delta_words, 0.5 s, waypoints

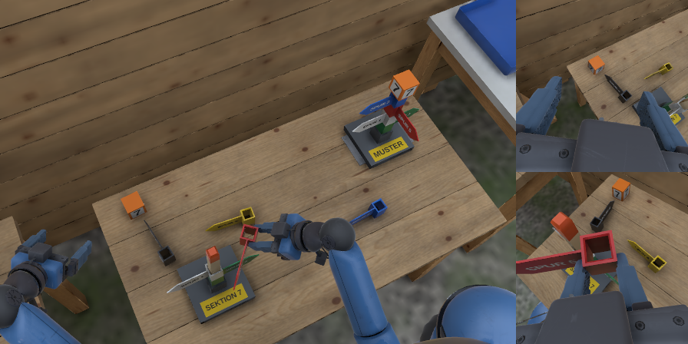R 47 1173 413, -72 67 21, 26 -2 97, 35. L -376 1086 364, 18 64 74, 97 0 -23, 94. Base. Camera 1504, 4 89 45, 100 -4 0

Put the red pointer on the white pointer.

R left 53 up 34 near 15 tipnear 1 ccw 30 close 35 L right 0 B500500500
